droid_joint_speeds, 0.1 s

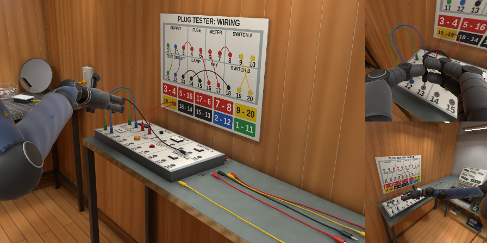R joints 22 24 -67 109 16 -40 121, 706 178 174, 74 55 -38, 58 -81 -4, 0, tips 0 -13 159, 15 5 160, -15 12 160. Torso joints 929. Base. Camera 244 -1148 546, 47 83 -30, 87 -49 1

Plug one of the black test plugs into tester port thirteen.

[-0.17, 0.19, -0.11, -0.41, 0.11, 1.43, 0.03, 1.00, 0.000, 0.000, 0.000, 0.000, 0.000, 0.000, 0.000, 0.000, 0.000, -0.010, 0.000, 0.000, 0.00]
